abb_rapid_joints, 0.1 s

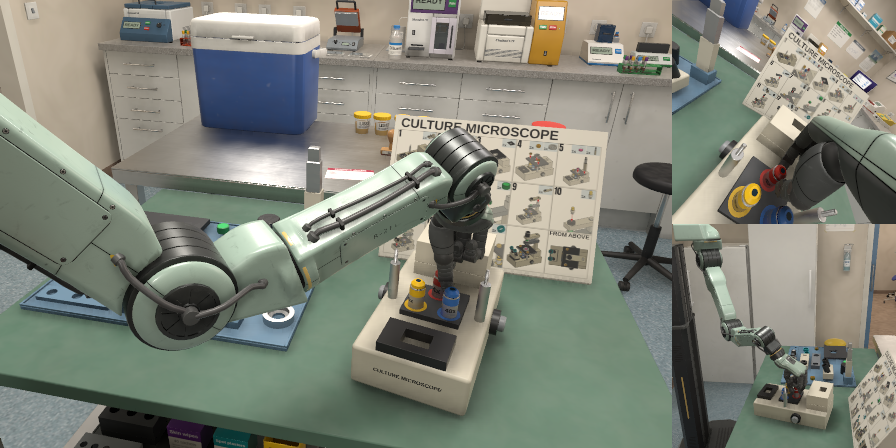R joints 63 32 76 22 -78 -37, 471 -559 117, 1 -1 -100, 91 -42 1, 4, tips 13 41 148, 21 74 150, 8 54 84, -14 50 75. Torso joints 743. Camera -233 -367 561, 89 -2 -45, -1 -100 3
MoveAbsJ [62.6,32.5,75.8,22.3,-77.7,-37.0], vmax, fine, tool0;
g_MoveTo 3.6;
Set_thumb [13.4,41.3,147.8];
Set_index [21.1,73.7,150.2];
Set_middle [7.9,54.3,84.5];
Set_ring [-13.5,49.6,74.8];
Set_torso [742.9];

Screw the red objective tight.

MoveAbsJ [62.4,32.3,76.3,22.2,-78.0,-36.7], vmax, fine, tool0;
g_MoveTo 11.4;
Set_thumb [20.5,34.2,148.8];
Set_index [20.1,78.8,150.2];
Set_middle [7.9,54.2,84.1];
Set_ring [-13.5,49.6,75.0];
